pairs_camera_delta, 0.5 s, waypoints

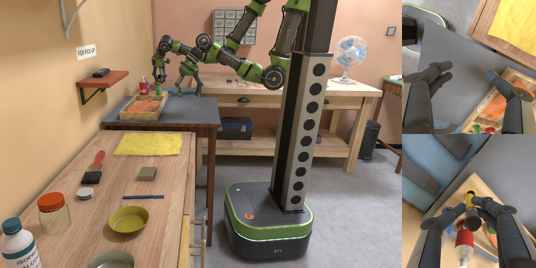R -255 -321 1644, -2 93 38, 76 26 -60, 8, tips 0 -12 144, 12 12 146, -12 14 146. L -57 -191 1268, -2 93 38, -94 11 -31, 59, tips 0 39 145, 12 -38 146, -12 -38 146. Base. Camera 1280, 2 -92 -38

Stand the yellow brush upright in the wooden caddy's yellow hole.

R: position x=+2 y=+21 z=+7 rotation rx=+0.1 ry=+0.1 rz=+0.3 grip=-8 thumb thumb_x=+0 thumb_y=+11 thumb_z=-4 index index_x=+0 index_y=-10 index_z=-4 middle middle_x=+0 middle_y=-10 middle_z=-4 | L: position x=+0 y=+0 z=+0 rotation rx=+0.1 ry=-0.1 rz=+0.0 grip=+1 thumb thumb_x=+0 thumb_y=+1 thumb_z=+0 index index_x=+0 index_y=+0 index_z=+0 middle middle_x=+0 middle_y=+0 middle_z=+0 | base forward=+0 left=+1 turn_left=+0.0
